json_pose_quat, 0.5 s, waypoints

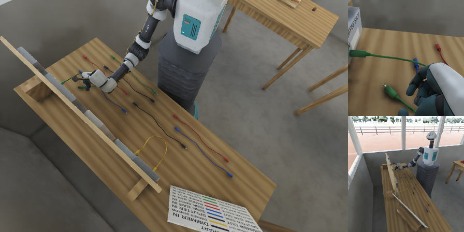R 437 -489 59, 35 -26 -90, -59 -80 0, 12, tips 18 28 107, 18 66 108, 7 43 74, -10 40 67, -22 39 60. Base. Camera 744 179 1009, -38 -8 -92, -45 89 11
{"arm": {"position": [0.437, -0.489, 0.059], "rotation": [0.071, 0.925, -0.305, 0.213], "gripper": 0.012, "thumb": [0.018, 0.028, 0.107], "index": [0.018, 0.066, 0.108], "middle": [0.007, 0.043, 0.074], "ring": [-0.010, 0.040, 0.067], "little": [-0.022, 0.039, 0.060]}, "base": [0.000, 0.000, 0.000]}

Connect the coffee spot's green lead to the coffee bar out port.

{"arm": {"position": [0.442, -0.515, 0.057], "rotation": [0.108, 0.854, -0.469, 0.196], "thumb": [0.018, 0.027, 0.107], "index": [0.017, 0.067, 0.107], "ring": [-0.010, 0.040, 0.066], "little": [-0.021, 0.039, 0.059]}}
